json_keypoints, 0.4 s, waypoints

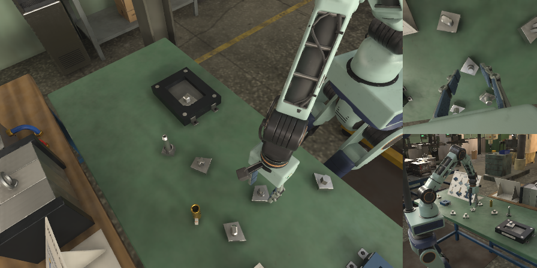R 499 184 71, 0 0 -100, 36 -93 0, 60. Base. Camera 721 389 736, -16 -55 -82, -93 35 -6
{"arm": {"points": [498.5, 184.2, 191.0, 484.5, 221.8, 71.0, 513.3, 147.0, 71.0]}, "base": [0.0, 0.0, 0.000]}

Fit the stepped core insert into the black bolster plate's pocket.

{"arm": {"points": [494.7, 184.0, 162.6, 485.0, 211.0, 42.6, 505.1, 157.5, 42.6]}}
